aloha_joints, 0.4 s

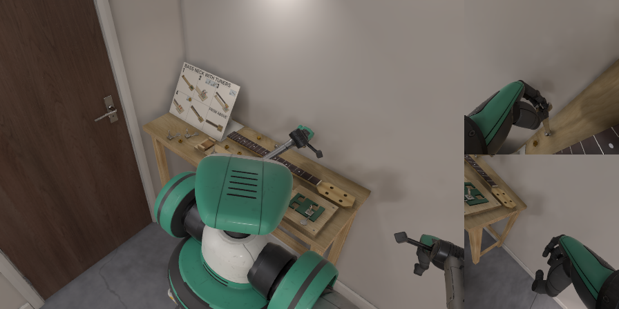R joints 39 130 -32 128 122 -38 -2, 391 -377 1068, 1 0 -100, 98 22 0, 18, tips 17 24 106, 17 70 108, 7 43 74, -10 41 66, -21 39 59. L joints 60 13 -30 72 -5 -73 17, 728 214 980, 25 39 -89, -96 1 -27, 0, tips 16 -39 123, 23 -53 125, 5 -54 125, -10 -43 55, -22 -42 51. Torso joints 249. Base. Camera -319 -311 1890, 56 51 -65, 67 -74 0
[1.054, 0.222, -0.523, 1.248, -0.094, -1.272, 0.302, 0.00, 0.016, -0.039, 0.123, 0.023, -0.053, 0.125, 0.005, -0.054, 0.125, -0.010, -0.043, 0.055, -0.022, -0.042, 0.051, 0.680, 2.276, -0.559, 2.230, 2.129, -0.667, -0.030, 0.18, 0.017, 0.024, 0.106, 0.017, 0.070, 0.108, 0.007, 0.043, 0.074, -0.010, 0.041, 0.066, -0.021, 0.039, 0.059, 0.249, 0.000, 0.000, 0.000]

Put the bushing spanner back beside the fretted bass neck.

[1.003, 0.215, -0.578, 1.253, -0.148, -1.206, 0.404, 0.00, 0.025, -0.086, 0.090, 0.016, -0.025, 0.108, 0.005, -0.034, 0.113, -0.010, -0.044, 0.055, -0.022, -0.042, 0.051, 0.684, 2.278, -0.558, 2.230, 2.132, -0.670, -0.031, 0.19, 0.016, 0.024, 0.106, 0.018, 0.070, 0.108, 0.007, 0.043, 0.073, -0.010, 0.041, 0.066, -0.021, 0.040, 0.059, 0.248, 0.000, 0.000, 0.000]
